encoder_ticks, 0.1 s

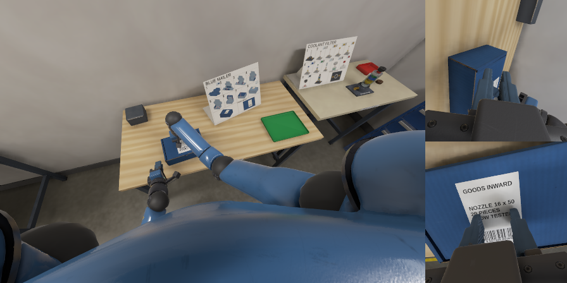R joints -34 33 67 0 -99 24, 532 90 88, 0 0 -100, 17 -99 0, 40. L joints -16 -38 129 -39 -38 135, 395 212 137, 87 14 -46, 46 8 89, 13. Torso joints 717. Base. Head -10 60. Camera 93 -12 826, 49 -9 -87, -18 -98 0
1661,2420,2806,2048,919,2325,40,1861,1621,3511,1607,1615,3585,13,717,0,0,2048,1931,2733

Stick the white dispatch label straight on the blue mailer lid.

1662,2424,2790,2049,928,2323,40,1991,1602,3535,1774,1675,3385,13,717,0,0,2048,1932,2733
